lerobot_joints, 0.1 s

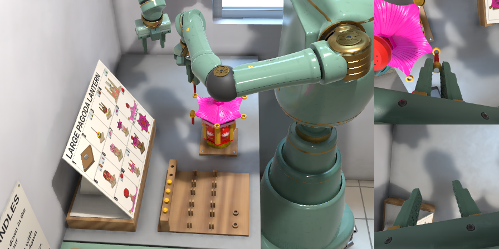R joints 98 27 -102 81 -132 111 96, 538 -198 263, 6 -26 -96, -97 -22 0, 50. L joints 84 7 -87 90 117 -112 -10, 414 -31 235, -1 1 -100, 77 -64 -1, 14. Torso joints 420. Base. Camera 475 1182 1220, -2 -72 -70, -100 7 -5
{"right_j1.pos": 98.1, "right_j2.pos": 26.7, "right_j3.pos": -102.2, "right_j4.pos": 81.5, "right_j5.pos": -132.1, "right_j6.pos": 110.8, "right_j7.pos": 95.8, "right_grip.pos": 45, "left_j1.pos": 84.0, "left_j2.pos": 6.9, "left_j3.pos": -87.4, "left_j4.pos": 90.4, "left_j5.pos": 117.5, "left_j6.pos": -112.1, "left_j7.pos": -10.3, "left_grip.pos": 12, "t1.pos": 420.0, "forward.pos": 0.0, "left.pos": 0.0, "turn_left.pos": 0.0}

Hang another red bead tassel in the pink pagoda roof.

{"right_j1.pos": 98.1, "right_j2.pos": 26.7, "right_j3.pos": -102.2, "right_j4.pos": 81.4, "right_j5.pos": -132.1, "right_j6.pos": 110.8, "right_j7.pos": 95.8, "right_grip.pos": 45, "left_j1.pos": 83.7, "left_j2.pos": 7.1, "left_j3.pos": -87.5, "left_j4.pos": 90.5, "left_j5.pos": 116.8, "left_j6.pos": -111.9, "left_j7.pos": -10.4, "left_grip.pos": 0, "t1.pos": 420.0, "forward.pos": 0.0, "left.pos": -0.1, "turn_left.pos": 0.0}
